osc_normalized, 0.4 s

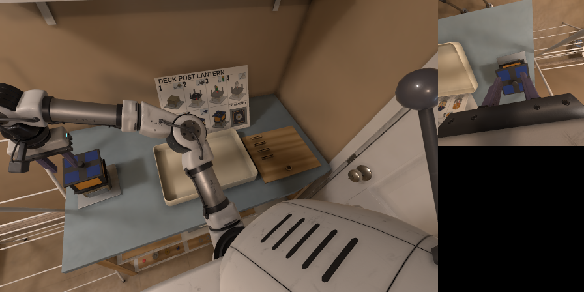R 620 378 262, 0 -1 -100, -6 100 -1, 40. Base. Camera 206 117 789, 54 -27 -80, -34 -93 9

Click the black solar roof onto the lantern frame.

done
